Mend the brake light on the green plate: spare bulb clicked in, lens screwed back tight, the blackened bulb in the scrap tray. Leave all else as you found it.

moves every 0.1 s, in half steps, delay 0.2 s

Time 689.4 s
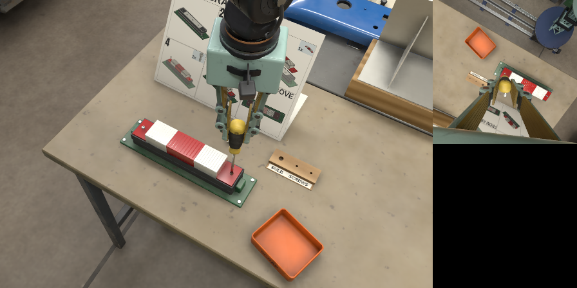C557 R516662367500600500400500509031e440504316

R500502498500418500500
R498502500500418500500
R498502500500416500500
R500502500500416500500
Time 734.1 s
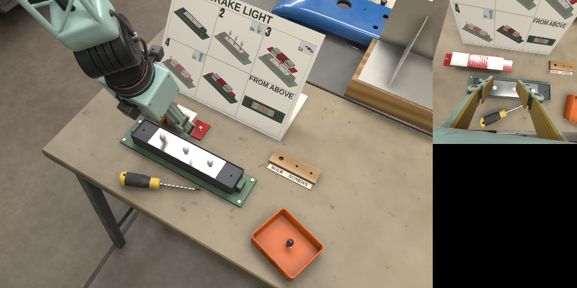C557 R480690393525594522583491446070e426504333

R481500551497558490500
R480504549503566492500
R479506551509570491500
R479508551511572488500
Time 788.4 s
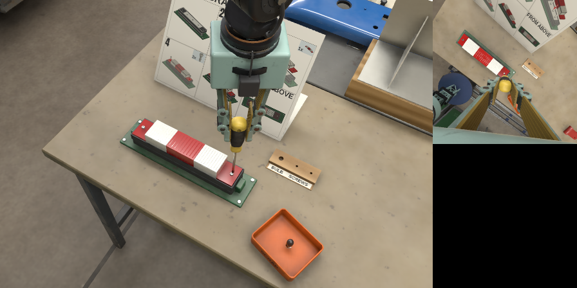C557 R517661367501600500600499509031e439503316

R500500500500418500500
R500498500500416500500
R500498500500416500500
R500500500500418500500
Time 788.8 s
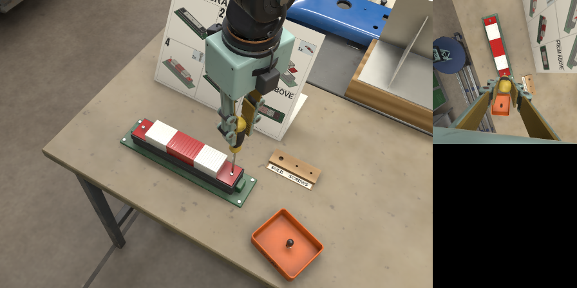C557 R517661367500600500576500565031e440504316

R500500500500418500500
R500500500500416500500
R500500500500416500500
R500500500500418500500
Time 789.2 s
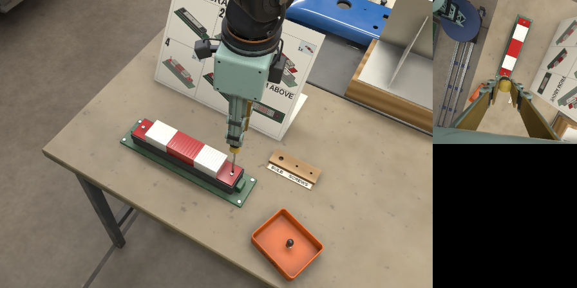C557 R517661367500600500523500597031e440503316

R500498500500418500500
R500500500500416500500
R498500500500416500500
R498500500500418500500
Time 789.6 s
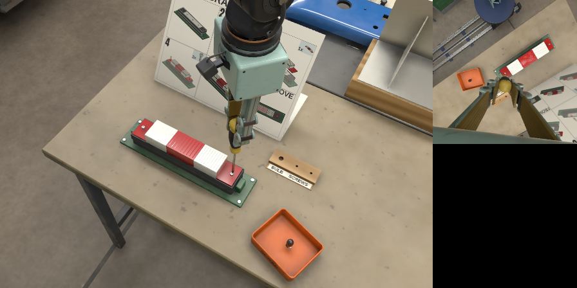C557 R517661367500600500462500593031e440503316

R500500500500418500500
R500500500500416500500
R500500500500416500500
R500498500500418500500
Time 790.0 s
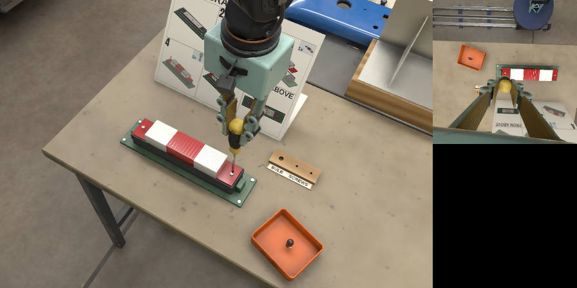C557 R516661367500600500415500553031e440503316

R500498500500418500500
R500500500500416500500
R500500500500416500500
R500500498500416500500
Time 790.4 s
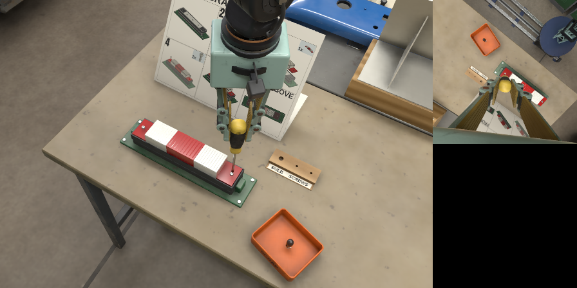C557 R516661367500600500400500494031e440503316

R500500498500418500500
R500500500500418500500
R500500500500416500500
R500500500500416500500
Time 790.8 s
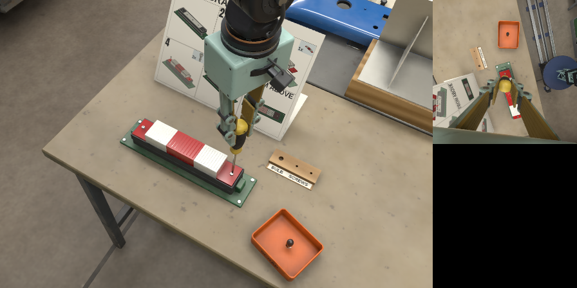C557 R516661367500600500422500437031e440503316

R500498500500416500500
R500498500500428500500
R500500500500458500500
hold
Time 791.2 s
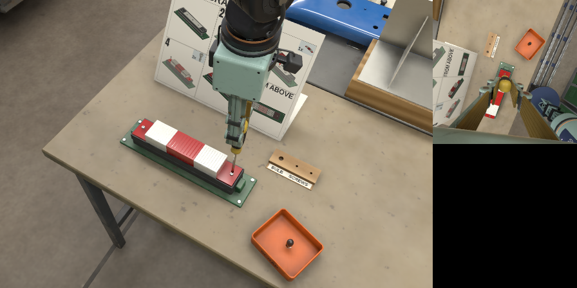C557 R516661367500600500474500404031e440503316

R500500500
hold
R500500500500500500500
hold
R500504500
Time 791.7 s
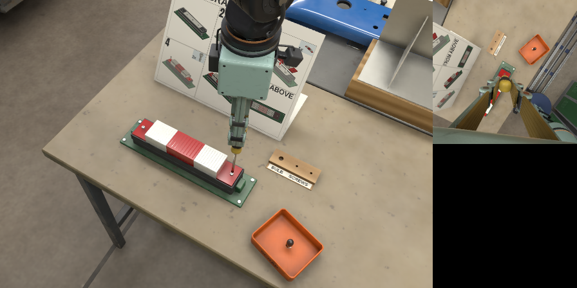C557 R516661367500600500485500401031e440503316

R498510500
R500514500500510500500
R500508500500540500500
R500504500500568500500
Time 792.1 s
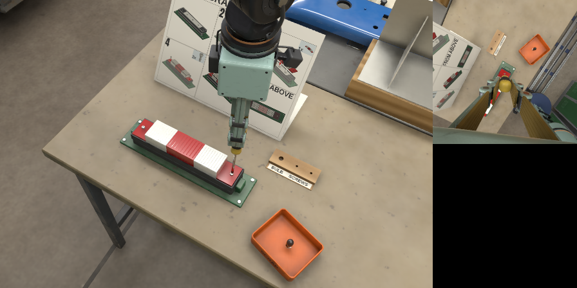C557 R516662367500600500485500401031e440504316

R500504500500580500500
R500504502500582500500
R500504502500584500500
R500504502500584500500
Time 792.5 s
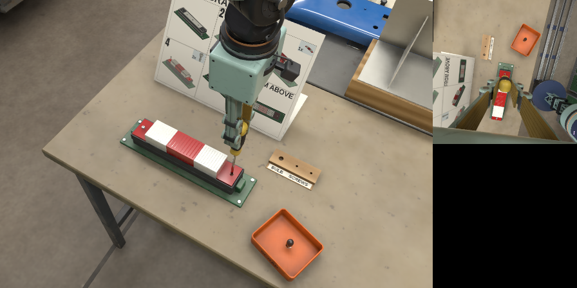C557 R516663367500600500446500416031e440504316

R500504500502584500500
R500504500502584500500
R500504500502584500500
R500504502500582500500
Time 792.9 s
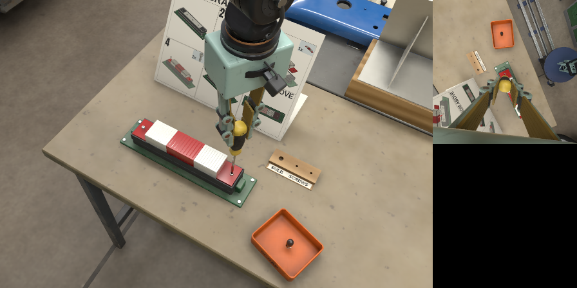C557 R516663367500600499407500463031e440504316

R500504502500582500500
R500504502502584500500
R500504500502584498500
R502504500502584500500
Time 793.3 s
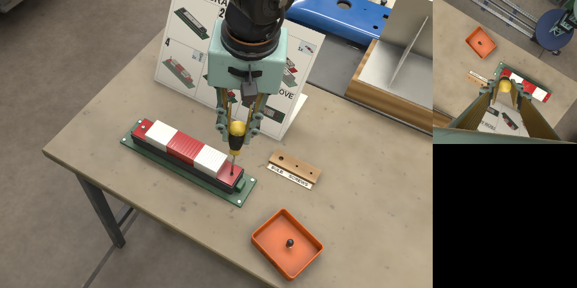C557 R516663367500600499403500522031e441504317

R502504502502584500500
R502504502502586500500
R500504502502576498500
R502504502502556498500
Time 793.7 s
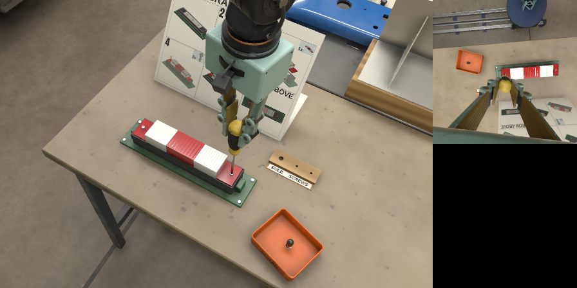C557 R516663367499600499433500574031e441504316

R500500500500484500500
hold
hold
R500500500500502500500
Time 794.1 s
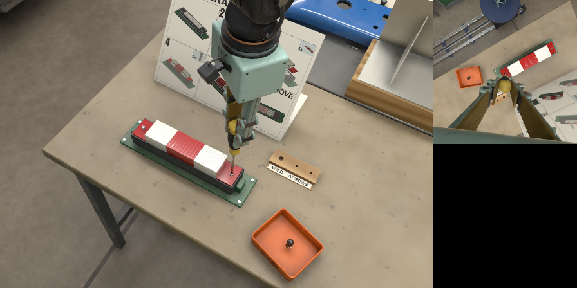C557 R516663368500600499455501589031e441504317

hold
R502500500500510500500
R502502500500540500500
R502504502500564500500
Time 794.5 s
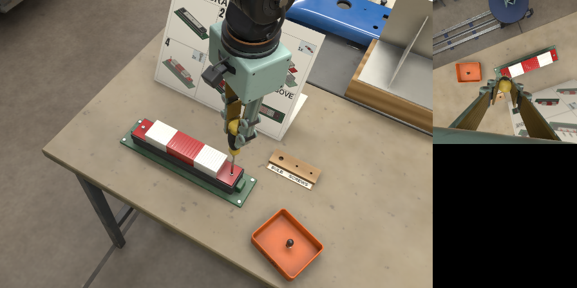C557 R516663368499600499450500586031e441504317

R502506502500548500500
hold
hold
hold
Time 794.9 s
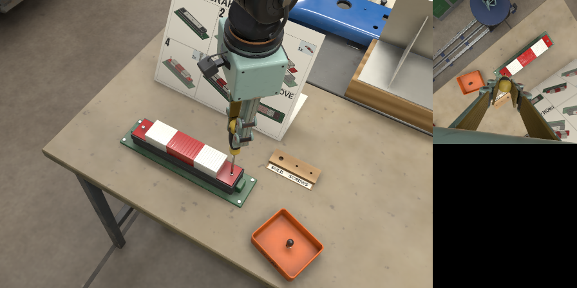C557 R517663368499600499479501598031e441505317

R500470502
R495440505502498498500
R478430515502468500500
R459456524500434500500
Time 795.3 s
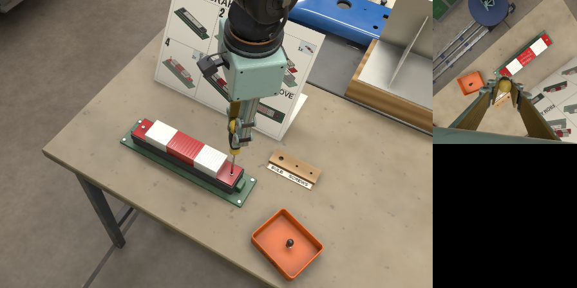C557 R517663368499600499480501598031e441505316

R452502531498416500500
R446504530498412502500
R446498530500412502500
R448500529500414502500
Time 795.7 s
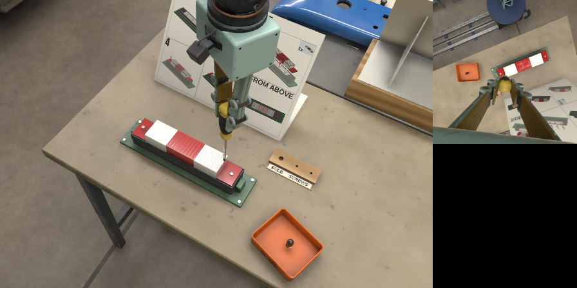C557 R510654372500600499444501583031e433500316

R448498529500414502500
R448498529500414502500
R448502531500414502500
R448500529500414502500
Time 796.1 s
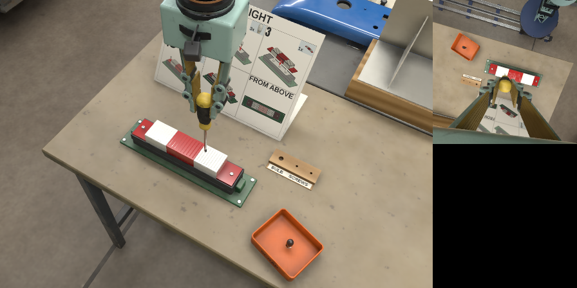C557 R498653378501600499405501531031e426497319

R448500529500414502500
R448498529500414502500
R448498529500414502500
R448500529500414502500
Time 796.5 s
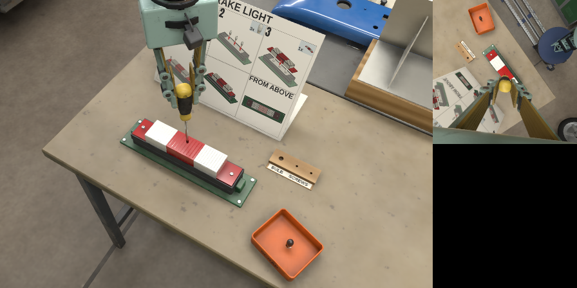C557 R487654385501600499405501468031e420495321

R448500529500414502500
R449500529500414502500
R449498529500414502500
R448500531501414504500
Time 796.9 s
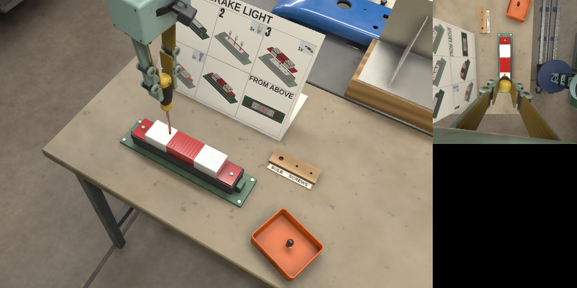C557 R476654391502600499444500417031e414494324

R444504534501414504500
R448510531500414502500
R465526521502416502500
R485538510502422502500
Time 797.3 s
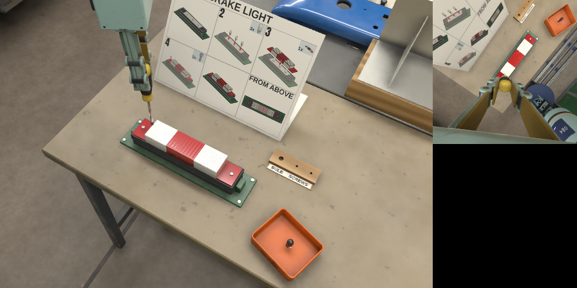C557 R465654398501600499505499400031e409493327

R498532502503450504500
R502512498500480502500
hold
hold
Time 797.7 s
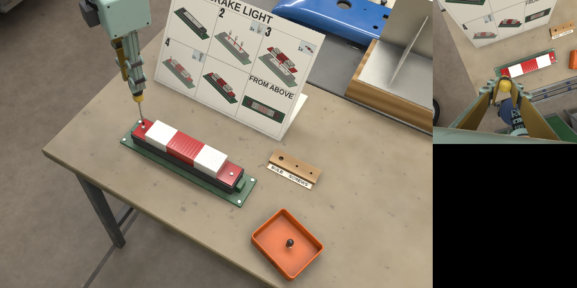C557 R460660401501600500555500417031e409495331

hold
R498502498
R498506498
R498510498
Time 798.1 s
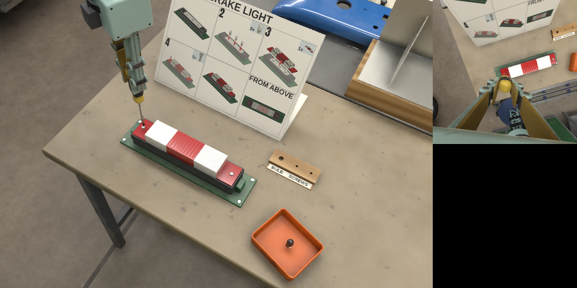C557 R460660400501600500556500417031e409495330

R498512500500506500500
R500510502500534500500
R500506500500564500500
R500506502500578500500
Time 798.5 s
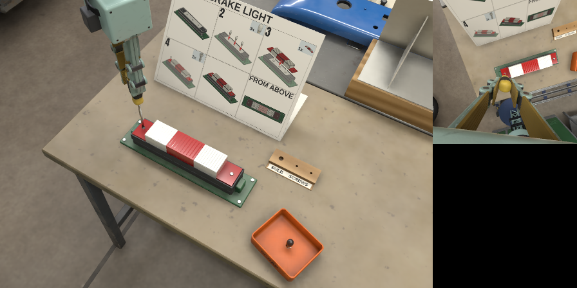C557 R460662400500600501555500416031e409495331

R498506500500580498500
R498506502500580500500
R500506502500582500500
R500506502500582500500
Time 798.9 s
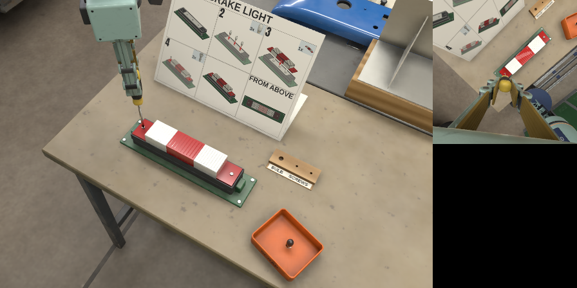C557 R459662400501600501506500400031e409495331

R500506502500580500500
R500506500500582500500
R502506500500584500500
R502506502500584502500
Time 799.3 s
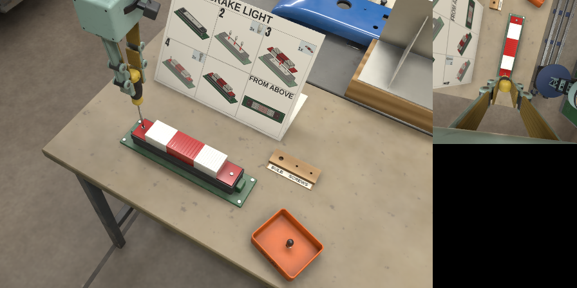C557 R459662401501600500449500414031e409496332

R502506502500584500500
R502506500500584500500
R500506500502584500500
R502506500502584500500
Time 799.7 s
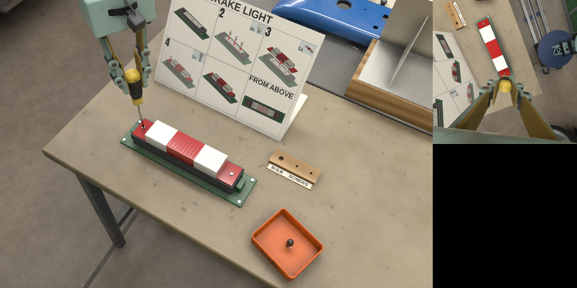C557 R460662401501600499409500459031e409496333

R502506500500584500500
R502506502500584500500
R502506500502584500500
R502506500502582500500
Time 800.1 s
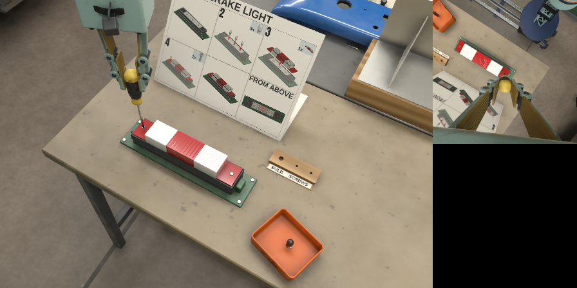C557 R460662401500600499402501520031e410496333

R502506500502584500500
R502506500500584500500
R502506500502584500500
R502506500502584500500
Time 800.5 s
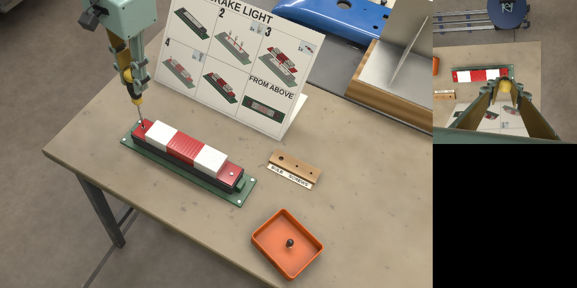C557 R460662401500600499431501573031e410497333

R502506500500584500500
R502506500500584500500
R502506498502584500500
R502506498502584500500
